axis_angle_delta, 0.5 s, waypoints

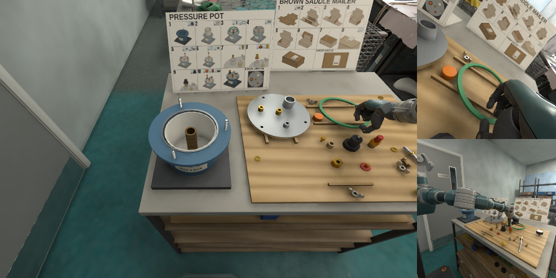R 583 -525 43, 8 5 -100, 100 -2 8, 9, tips 17 30 106, 17 65 108, 7 43 74, -10 40 66, -21 39 59. Base. Head 0 52. Camera 128 -6 543, 62 0 -79, 0 -100 0

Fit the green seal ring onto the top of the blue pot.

position: 0.1 0.2 -2.4; rotation: 0.08 0.26 0.96 1.4; gripper: 1.0; thumb: 0.0 0.0 0.0; index: 0.0 0.0 0.0; middle: 0.0 0.0 -0.1; ring: 0.0 0.0 0.0; little: 0.0 0.0 0.0
